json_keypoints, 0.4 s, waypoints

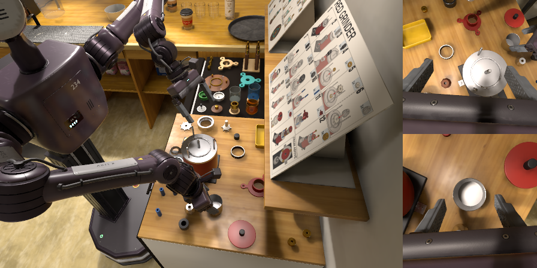R 599 -26 80, 27 27 -93, 70 -71 0, 74. L 489 182 280, 57 -12 -81, -21 -98 0, 110. Base. Camera 777 -353 856, -32 57 -76, 91 41 -7
{"right": {"points": [567.3, -57.3, 191.6, 566.4, 8.0, 80.6, 632.2, -59.1, 80.4]}, "left": {"points": [420.7, 197.0, 377.4, 476.0, 118.5, 280.4, 502.9, 245.7, 279.9]}, "base": [0.0, 0.0, 0.000]}

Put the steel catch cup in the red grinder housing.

{"right": {"points": [569.7, -55.3, 185.3, 568.9, 10.0, 74.2, 634.7, -57.1, 74.0]}, "left": {"points": [420.7, 197.0, 377.4, 475.9, 118.6, 280.3, 502.8, 245.8, 279.9]}, "base": [-0.1, -0.1, 0.000]}
